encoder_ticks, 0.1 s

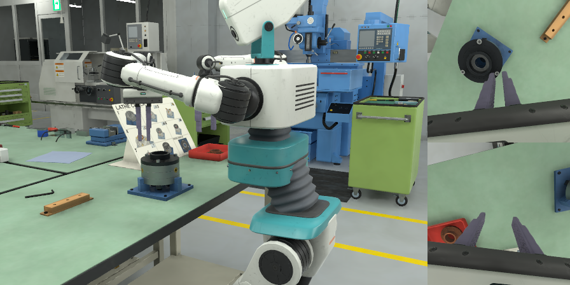R joints 117 55 -107 109 -74 90 -108, 424 -260 978, 0 0 -100, 35 94 0, 64. L joints 106 20 -94 86 -76 92 -163, 479 62 988, 1 0 -100, 75 66 0, 17. Torso joints 323. Base. Camera -457 1191 1256, 49 -85 -20, -86 -50 0
3384,2675,826,3293,1209,3073,822,64,3252,2276,981,3026,1188,3099,196,17,323,0,0,2048

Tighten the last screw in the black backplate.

3384,2674,826,3293,1209,3073,822,65,3285,2357,987,3081,1211,3128,316,57,323,0,0,2048
